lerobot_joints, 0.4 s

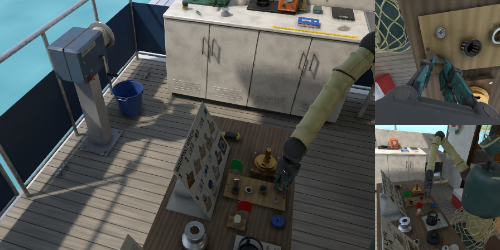R joints 147 38 26 134 -67 -49 -5, 529 -213 859, 0 1 -100, 93 -38 0, 21. Torso joints 510. Camera 654 686 1960, 24 -70 -68, -95 -32 0
{"j1.pos": 147.0, "j2.pos": 38.4, "j3.pos": 25.8, "j4.pos": 134.0, "j5.pos": -67.5, "j6.pos": -49.2, "j7.pos": -5.5, "grip.pos": 19, "t1.pos": 510.5}

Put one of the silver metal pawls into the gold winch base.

{"j1.pos": 148.0, "j2.pos": 39.0, "j3.pos": 26.3, "j4.pos": 133.9, "j5.pos": -66.5, "j6.pos": -50.4, "j7.pos": -6.1, "grip.pos": 0, "t1.pos": 510.2}
